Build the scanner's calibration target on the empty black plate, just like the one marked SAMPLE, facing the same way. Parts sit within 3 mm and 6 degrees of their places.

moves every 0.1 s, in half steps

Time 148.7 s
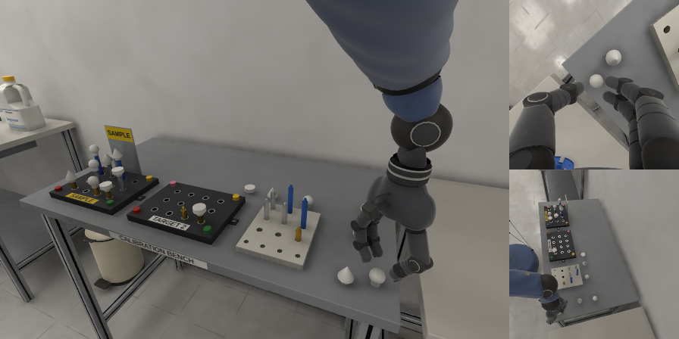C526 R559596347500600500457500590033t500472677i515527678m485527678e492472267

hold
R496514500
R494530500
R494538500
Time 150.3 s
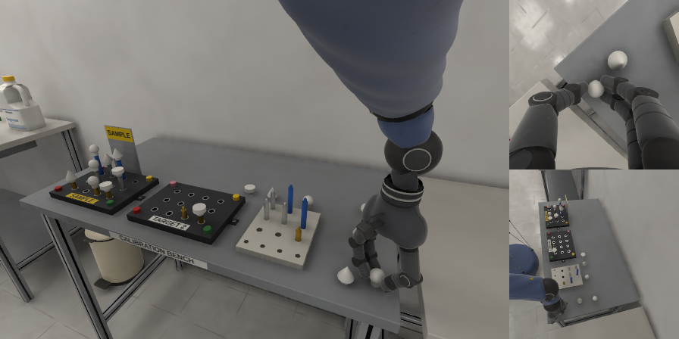C526 R558606347500600500457500590018t500479677i515520678m485521678e494477268

R492462502
R472444512500502500500
R450438523
R427444533500502500500
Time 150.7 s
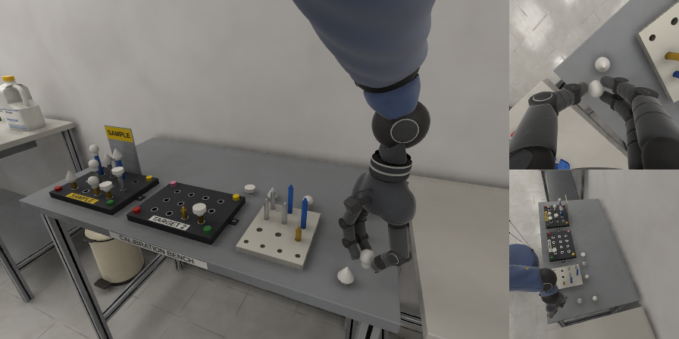C526 R551595351500600500457500590018t500479677i515520678m485521678e491472266

R413458539500502500500
R409470542
R407478544500502502500
R403482544e500492510
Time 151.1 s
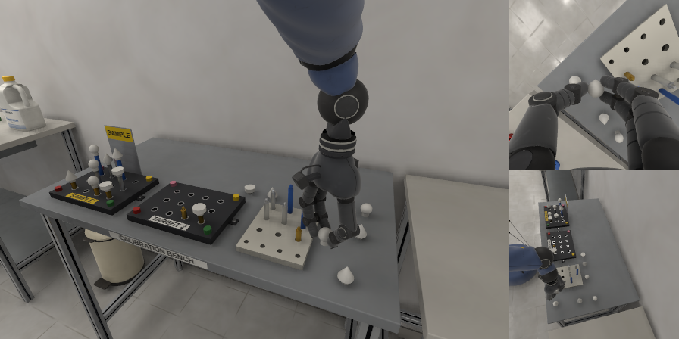C526 R531589360501600500459500591018t500479677i515520678m485521678e489468265

R401486544500502502500e500490514
R403486544502504502500e502496516
R403488544
R405488542
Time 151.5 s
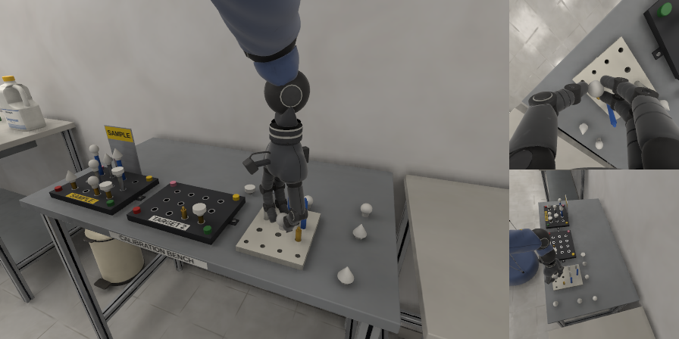C526 R511587370501600500460500592018t500479677i515520678m485521678e488465269

R403488544500502502500
R403488544
R403488544502502504500
R403486544502502504500
